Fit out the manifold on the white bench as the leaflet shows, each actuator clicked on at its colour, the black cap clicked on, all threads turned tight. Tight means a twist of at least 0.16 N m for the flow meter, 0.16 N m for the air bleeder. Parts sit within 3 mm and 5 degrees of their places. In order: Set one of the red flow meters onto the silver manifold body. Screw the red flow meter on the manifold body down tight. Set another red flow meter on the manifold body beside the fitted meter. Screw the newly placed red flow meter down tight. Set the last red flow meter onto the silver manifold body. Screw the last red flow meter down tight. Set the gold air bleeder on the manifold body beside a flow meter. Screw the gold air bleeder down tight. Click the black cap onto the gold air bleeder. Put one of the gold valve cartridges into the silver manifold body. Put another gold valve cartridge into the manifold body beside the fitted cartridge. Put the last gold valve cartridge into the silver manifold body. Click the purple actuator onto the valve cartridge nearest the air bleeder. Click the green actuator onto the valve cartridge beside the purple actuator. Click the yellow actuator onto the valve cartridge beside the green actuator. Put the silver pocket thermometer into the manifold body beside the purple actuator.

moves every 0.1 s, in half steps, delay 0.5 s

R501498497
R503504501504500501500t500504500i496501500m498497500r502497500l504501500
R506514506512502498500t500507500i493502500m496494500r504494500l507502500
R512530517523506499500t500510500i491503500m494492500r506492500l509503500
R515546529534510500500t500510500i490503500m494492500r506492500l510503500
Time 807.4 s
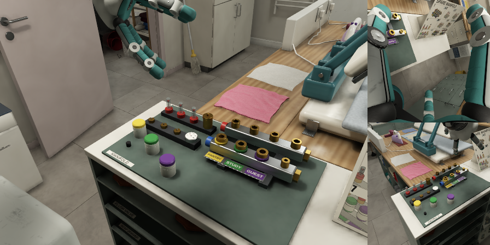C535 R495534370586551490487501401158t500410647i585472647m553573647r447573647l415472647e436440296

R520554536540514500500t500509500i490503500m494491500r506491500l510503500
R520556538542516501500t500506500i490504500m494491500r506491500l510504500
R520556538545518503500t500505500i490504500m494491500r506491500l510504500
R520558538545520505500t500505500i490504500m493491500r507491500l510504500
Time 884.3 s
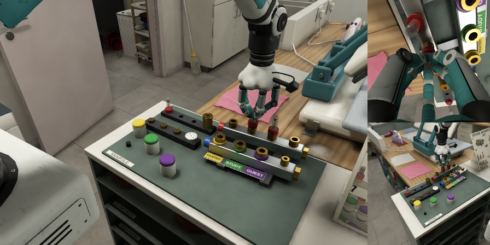C535 R546604411500600500412500547008t500488645i511496646m507510646r492510645l488496645e488483351

R499500498500608500500
R499500498500608500500
R499500498500610500500
R499500498500610500500
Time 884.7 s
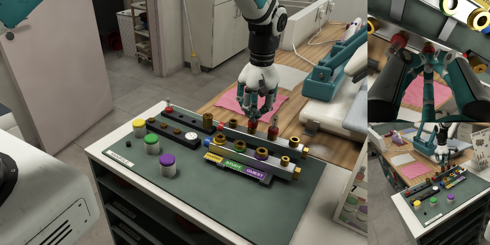C535 R546604411500600500473500596008t500488645i511496646m507510646r492510645l488496645e488483351

R499500498500610500500
R499500496500610500500
R499500496500610500500
R499500496500610500500
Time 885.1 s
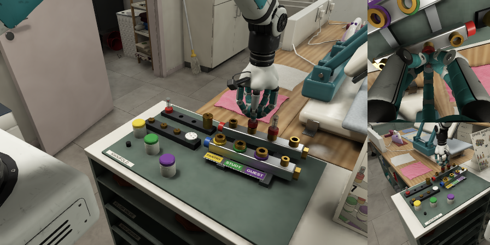C535 R546604411500600500550500587008t500488645i511496646m507510646r492510645l488496645e488483351

R499500496500608500500
R499500496500608500500r521475473
R499500498500608500500
R499500498500608500500
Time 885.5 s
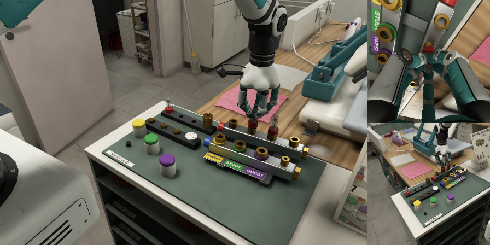C535 R546604411500600500597500524008t500488645i511496646m507510646r492510645l488496645e488483351

R499500496500608500500
R499500496500608500500
R499500498500608500500
R499500498500608500500
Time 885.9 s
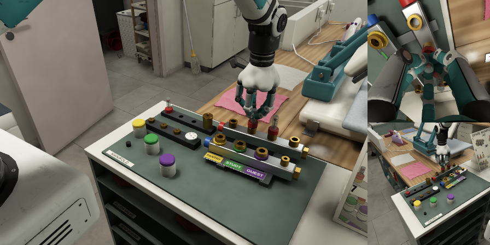C535 R546604411500600500590500456008t500488645i511496646m507510646r493510645l488496645e488483350

R499500498500610500500
R499498498500590500500t500513492i481506487m488484487r513485487l518506488
R499496498500546500500t500501499i498501499m499498499r501498499l502501499
R499494498t500499500i501500500m500501500r500501500l499500500
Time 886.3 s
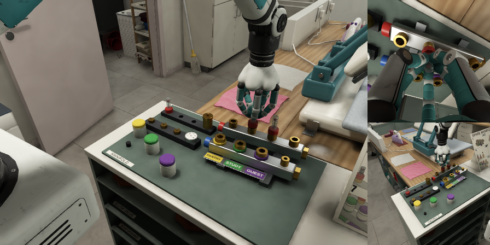C535 R546604411500600500521500402008t500488645i511496646m507509646r493510645l488496645e488483351

hold
Rt500500499i500500499m500500499r500500499l500500499
Rt500500499i500500499m500500499r500500499l500500499
Rt500497499i503499499m502502499r498503499l497499499
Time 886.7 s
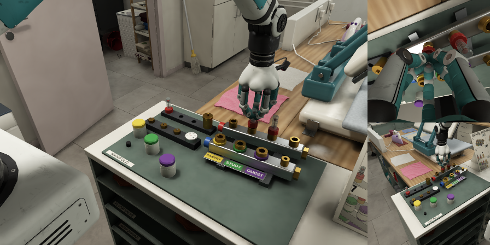C535 R546604411500600500454500411009t500488645i512496646m508510646r492510645l488496645e488483351

Rt500496499m502503499l496499499
R499496496500474500500t500497500l497499500
R499498496500432500500t500498501i503499501m502503501r499502501
R499498498500404500500i503499501r499502501l498500501
R499498498500396500500t500498501m501502501r499502501l498500501
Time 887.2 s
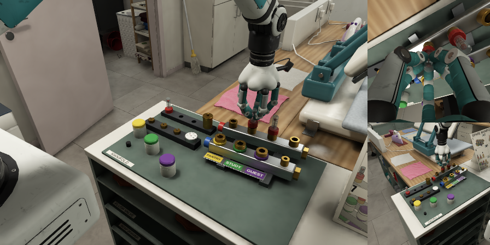C535 R546604411500600500453500412015t500485645i514495646m509512646r491512645l486495645e487482351

R499498498500394500500l498500502
R499498498500394500500t500499501r499501501
R499498498500394500500t500499501
R499498498500396500500
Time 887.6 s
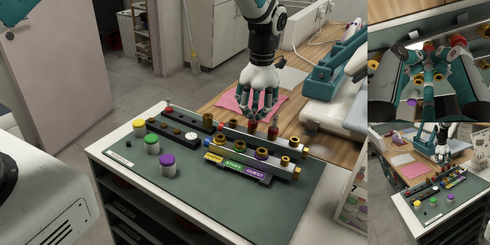C535 R546604411500600500493500400022t500481645i518494646m511515646r489515646l483494645e487482350

R499498498500396500500
R499500498501394502500
R499500498501394502500
R499498496500396500500
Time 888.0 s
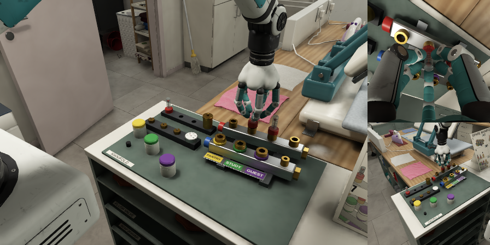C535 R546603411500600500565500424025t500480646i519494646m512516646r488516646l481494647e487482350

R499496498500396500500
R499498498500394500500
R499500498500394500500
R499498498500394500500
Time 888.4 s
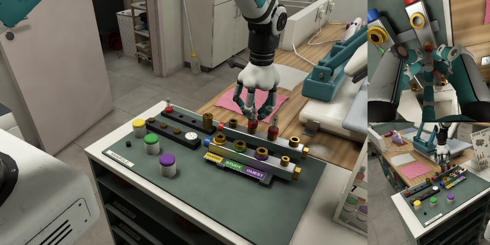C535 R546604411500600500598500482025t500479647i519494646m512516646r488517647l481494647e487482350

R499498498500394500500
R499498498500396500500
R499498496500396500500
R499498498500394500500
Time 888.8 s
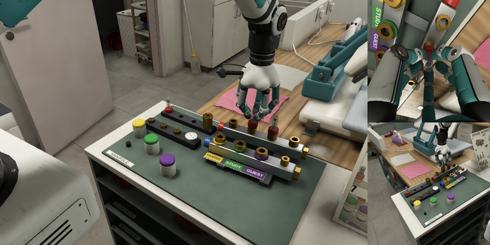C535 R546604411500600500577500564025t500479647i519494646m512516646r488517647l481494647e487482350

R499498498500394500500
R499498498500394500500
R499498498500396500500
R499498498500396500500
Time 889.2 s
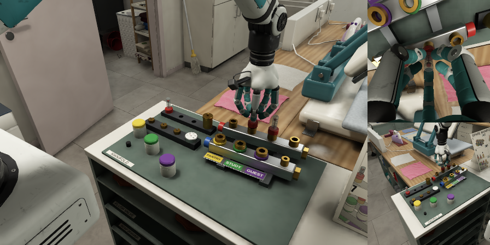C535 R545604411500600500510500600025t500479647i519494646m512516646r488517647l481494647e487482350

R499498498500394500500
R499498498500394500500t500503500i498501501m499498501r502497500l504501500
R499498496502394499500t500505500i496501501m498497501r503496500l506501500
R499498496502396499500t500505500i495501500m497496500r503496500l506502500
